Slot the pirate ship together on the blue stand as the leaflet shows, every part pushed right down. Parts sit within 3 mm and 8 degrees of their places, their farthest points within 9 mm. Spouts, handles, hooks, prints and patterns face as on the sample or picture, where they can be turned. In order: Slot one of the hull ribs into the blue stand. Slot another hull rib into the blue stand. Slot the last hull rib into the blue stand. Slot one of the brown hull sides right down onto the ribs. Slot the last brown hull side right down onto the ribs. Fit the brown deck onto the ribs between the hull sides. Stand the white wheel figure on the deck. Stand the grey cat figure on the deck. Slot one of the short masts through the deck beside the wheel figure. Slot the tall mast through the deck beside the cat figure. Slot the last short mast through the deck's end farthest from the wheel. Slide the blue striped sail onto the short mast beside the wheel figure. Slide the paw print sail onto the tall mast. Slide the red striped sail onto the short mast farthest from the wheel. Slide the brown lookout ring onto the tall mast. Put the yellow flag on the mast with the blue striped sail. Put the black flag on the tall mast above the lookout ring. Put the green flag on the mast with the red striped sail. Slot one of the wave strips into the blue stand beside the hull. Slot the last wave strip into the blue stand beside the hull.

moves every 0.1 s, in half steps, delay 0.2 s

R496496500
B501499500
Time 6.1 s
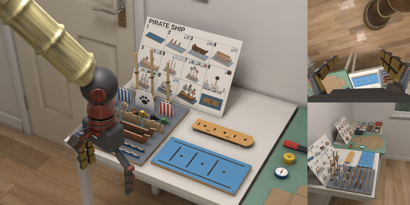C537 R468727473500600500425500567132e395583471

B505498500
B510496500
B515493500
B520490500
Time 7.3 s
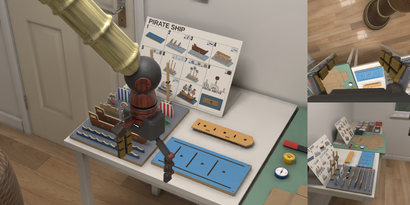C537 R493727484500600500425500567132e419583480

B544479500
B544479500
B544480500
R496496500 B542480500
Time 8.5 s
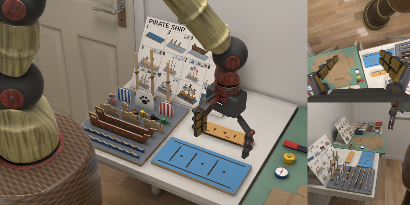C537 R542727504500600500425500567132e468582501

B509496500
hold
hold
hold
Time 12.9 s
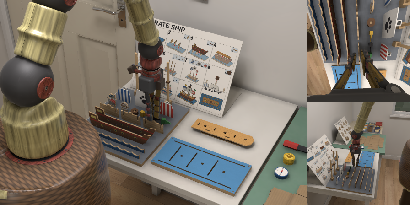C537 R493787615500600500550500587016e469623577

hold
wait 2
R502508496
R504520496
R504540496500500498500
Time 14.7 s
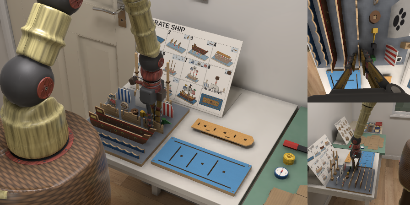C537 R494798614501600500550500587016e472632580

hold
hold
R500494498
R500484498
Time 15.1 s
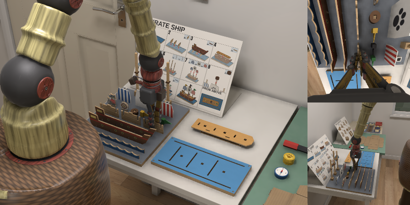C537 R494798614501600500550500587004e472632580

R500466498
R502438494
R507416491
R518418481498490502500
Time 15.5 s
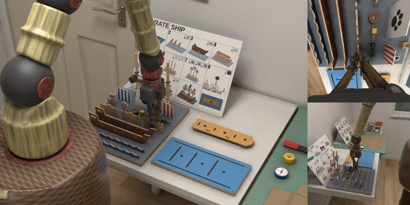C537 R494795614501600500550500587003e471629579

R529436470496480502500
R535462465496470504500
R537482463496464504500
R539496459496460502500
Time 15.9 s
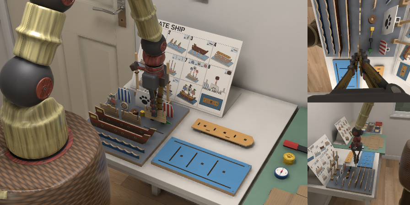C537 R497780611500600499544500590003e470617573

R542500457496460502500
R542502453496460502500
R544502451496460502500
R544504451496460502500
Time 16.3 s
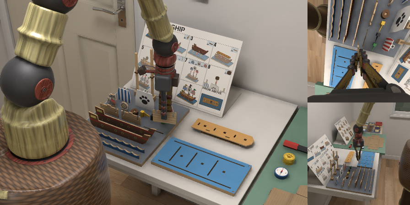C537 R506779603499600497518504598003e475617568

R544504453494460502500
R544506453494460500500
R544504453496460500500
R544504453496460502500
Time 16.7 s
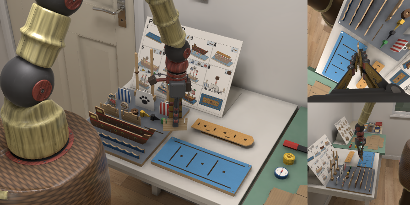C537 R515780594498600493489507599003e482618564

R544504453496460502500
R546504454496460502500
R546504454496460502500
R544504453494460502500
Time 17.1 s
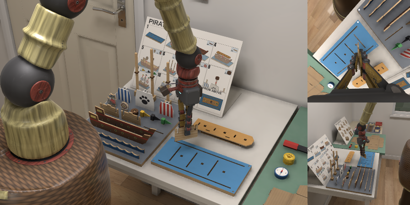C537 R524782585499599490461509592003e487620560

R542504453494460500500
R542504455496460500500
R539506459496460502500
R535506463496460502500
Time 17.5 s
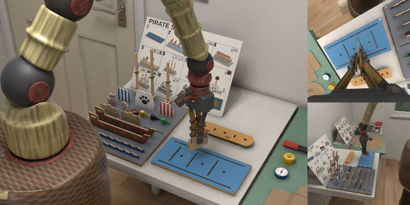C537 R534783575501599487436511576003e493622555

R531508468494462500500
R527518470496472500500
R524530474498484500500
R515532483
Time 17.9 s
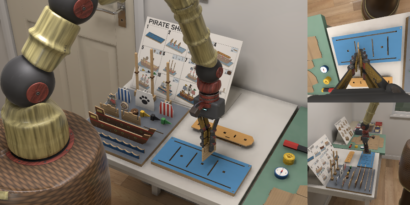C537 R542785568504599485417512555003e497624552

R505526492
R498512498
R494502500
hold
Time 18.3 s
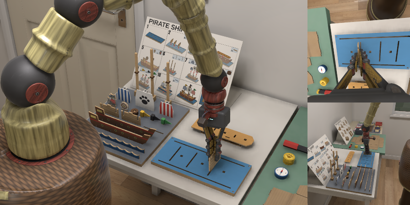C537 R545792564505599484413512549003e501630551

hold
hold
hold
hold
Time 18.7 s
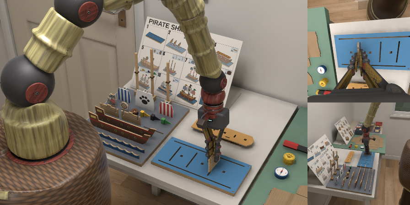C537 R545793564505599484414512549003e501630551

R496498502
hold
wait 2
R496504500
R492512499
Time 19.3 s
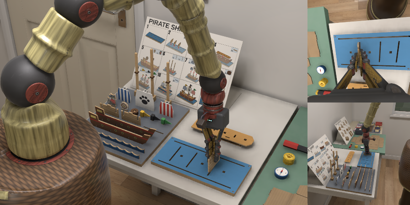C537 R545793564505599484414512549003e501630551

R490512501
R494504503
R494500503
R494500502
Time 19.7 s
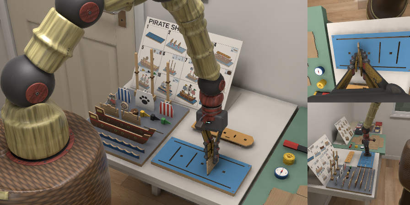C537 R544795565505599484414512549003e501632552

R496502498503500508500
R502504498507500515500
R504504498509500517500
R504504498511500511500
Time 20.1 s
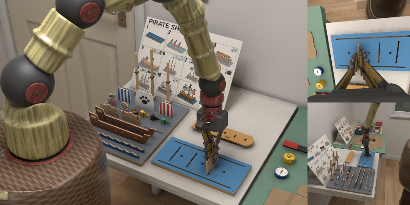C537 R544795565502599486414509549003e502632552

R500504498514500503500
R496506498516500495500
R496506498513500493500
R496508498508500495500
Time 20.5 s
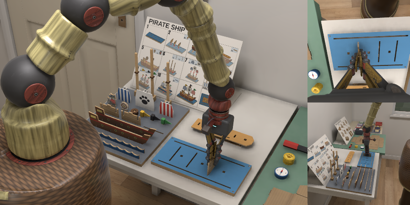C537 R545797564497600494413500550003e506633548

R496512498
R496514498504500498500
hold
hold
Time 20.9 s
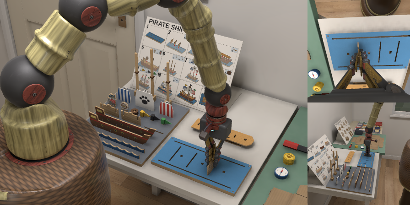C537 R545798564500600499413501550003e506633546

R496504500
R496500500
hold
hold
R496500500500500500510
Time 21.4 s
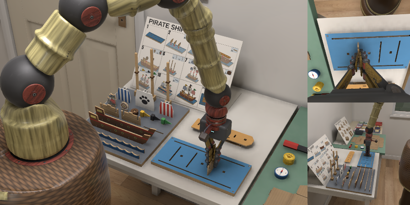C537 R545798564501600500413501550003e507633545

R496500500500500500508
hold
hold
hold
hold
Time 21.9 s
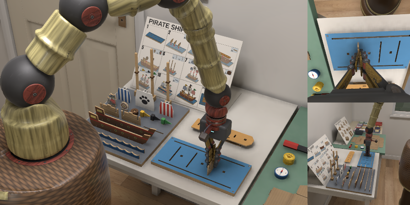C537 R544799564501600500413501550006e506633545

R498488498
R498476498
R496452502
R492428505
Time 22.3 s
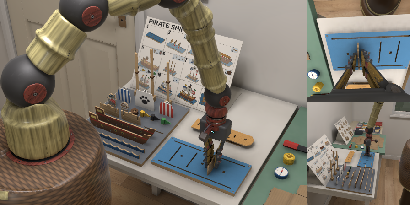C537 R545798564501600500413500550014e506633545

R483418515500506500503
R470428526500516500500
R457450537500526500500
R448470544500534500500
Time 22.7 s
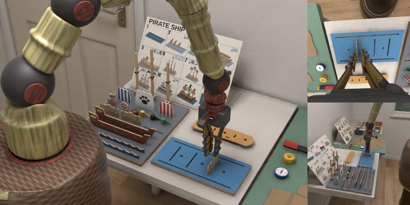C537 R542784566501600500415501552014e501622544

R442484547500538502503
R440492551500540502500
R437494553500540502500
R435494553500540500500
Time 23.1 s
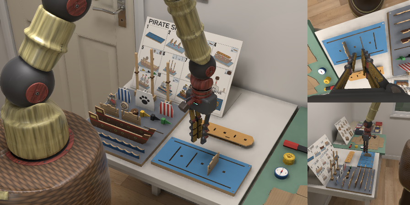C537 R532779575501600500430501571017e494616549

R435494553502540500500
R435494553502540500500
R437494553502540500500
R437494553502538502500
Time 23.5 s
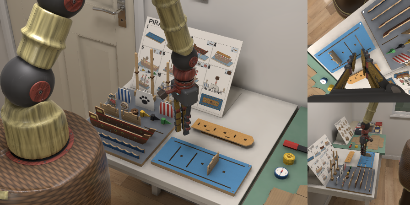C537 R519779586501600500453501588017e486614557

R437494553502538502500
R438494551500540502500
R438494551500540500500
R438494551502540500500
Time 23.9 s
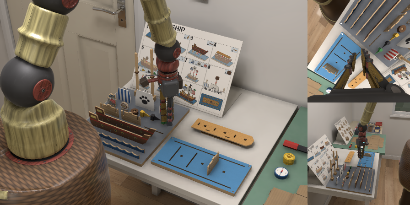C537 R506778598501600500479501598017e477613564

R437494553502540500500
R438494551502540502500
R440494551502538502500
R440494551502538502500
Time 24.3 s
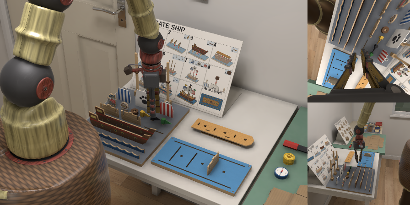C537 R493777609501600499508501600017e468613571

R442498549502540500500
R446506544502540500500
R453524538502534500500
R459548533502526502500
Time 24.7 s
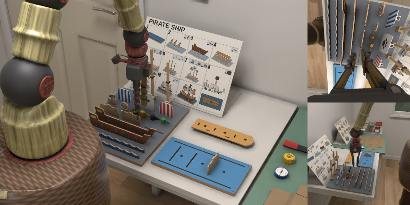C537 R481777620501600499536500593017e460614577

R470568522502516502500
R485578511
R496568502
R500550496
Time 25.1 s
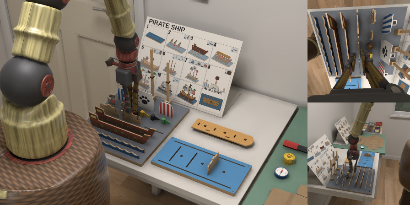C537 R473789627500600499551500586017e456622585

R500524496
Re505514518
hold
hold
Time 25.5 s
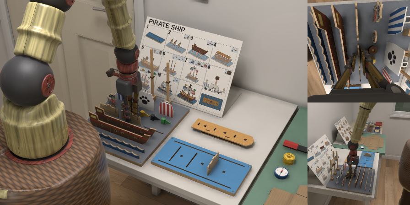C537 R473798627500600500550500586017e457632589

R500498498
hold
hold
R502496494
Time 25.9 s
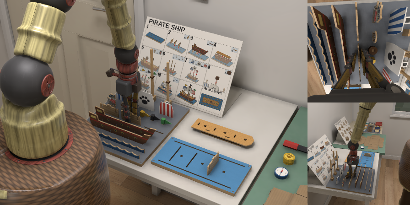C537 R473798627500600500550500586017e457631590

hold
hold
hold
R500498498500500500483
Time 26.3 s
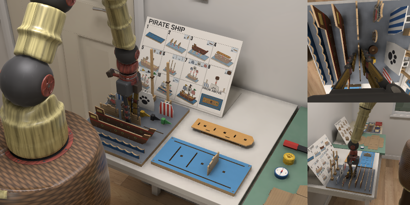C537 R473798626500600500550500586017e457631590

hold
hold
hold
hold
hold
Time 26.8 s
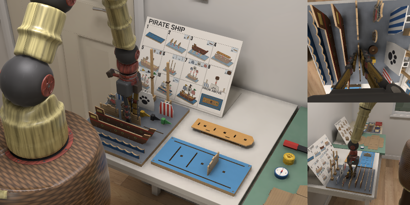C537 R473798626500600500550500586010e458632590

hold
hold
R498488496
R498478496
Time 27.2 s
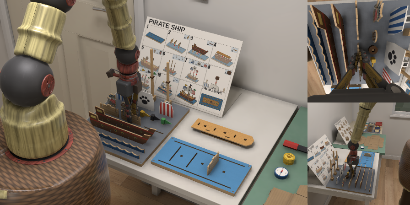C537 R473798627500600500550500586003e457632590

R503456492
R507432489
R516424481498494500500
R526436474498482500500
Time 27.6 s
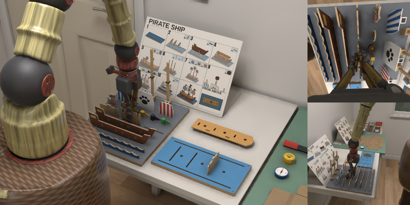C537 R473793626500600500550500586003e457628588

R533460467496472502500
R535474467496466504500
R537486463494464503500
R541492459496462502500
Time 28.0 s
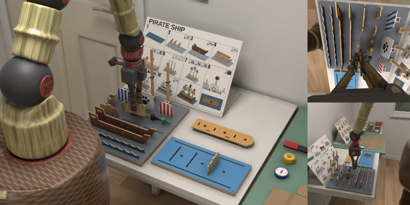C537 R479782621500600499537501593003e458618582

R544494453496462502500
R544494451496462502500
R544494453496462502500
R544496453496462500500
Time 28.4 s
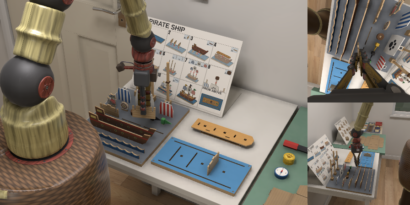C537 R487780613498600496511505599003e464616577

R544496455496462500500
R544496453496462502500
R546496454496462502500
R546496454494464502500
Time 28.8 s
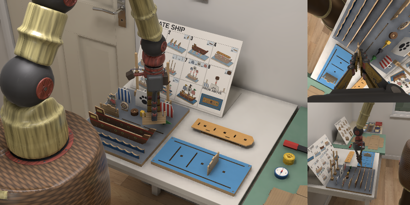C537 R496780604499600493484507598003e470616573

R544496453494462502500
R544496455496462502500
R544496453496462502500
R546496454496462500500
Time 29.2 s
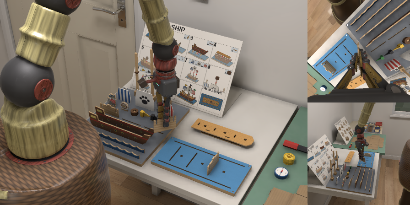C537 R506780594499599489457510590003e477616569

R546496454496462500500
R544496455496464502500
R542498457496464502500
R539502461496462502500
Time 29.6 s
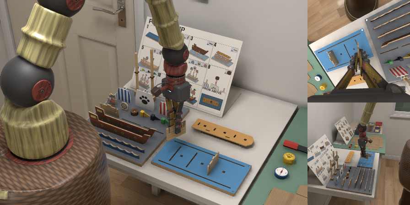C537 R515780585502599487435511575003e482616564

R535512463496464502500
R533522465496468500500
R527536470496476500500
R518548479
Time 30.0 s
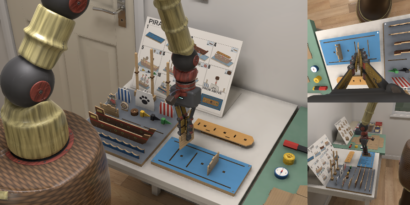C537 R523782578503599485417511555003e487617560

R509550489
R502540494
R500520498
R496506498
